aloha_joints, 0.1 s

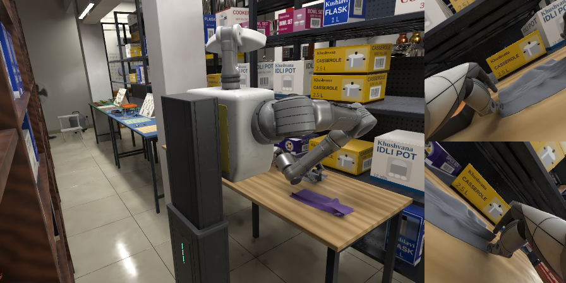R joints 84 13 -126 108 16 -103 140, 579 32 33, 52 -17 -84, 85 0 53, 16, tips 15 28 134, 16 73 136, 7 47 80, -11 43 71. L joints 21 64 -66 113 -39 -47 115, 582 260 33, 53 -16 -84, -85 0 -53, 16, tips 15 -28 134, 16 -73 135, 7 -47 79, -11 -43 71. Torso joints 732. Base. Camera -484 -735 597, 50 82 -28, 84 -54 -6
[0.371, 1.113, -1.159, 1.974, -0.677, -0.824, 2.002, 0.15, 0.015, -0.028, 0.134, 0.016, -0.073, 0.135, 0.007, -0.047, 0.079, -0.011, -0.043, 0.071, 1.461, 0.221, -2.194, 1.878, 0.286, -1.793, 2.451, 0.15, 0.015, 0.028, 0.134, 0.016, 0.073, 0.136, 0.007, 0.047, 0.080, -0.011, 0.043, 0.071, 0.732, 0.000, 0.000, 0.000]

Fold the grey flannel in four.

[0.372, 1.115, -1.159, 1.980, -0.674, -0.827, 1.999, 0.15, 0.015, -0.028, 0.134, 0.016, -0.074, 0.136, 0.007, -0.047, 0.080, -0.011, -0.043, 0.071, 1.460, 0.222, -2.193, 1.883, 0.286, -1.798, 2.451, 0.15, 0.015, 0.028, 0.134, 0.016, 0.073, 0.136, 0.007, 0.047, 0.079, -0.011, 0.043, 0.071, 0.732, 0.000, 0.000, 0.000]
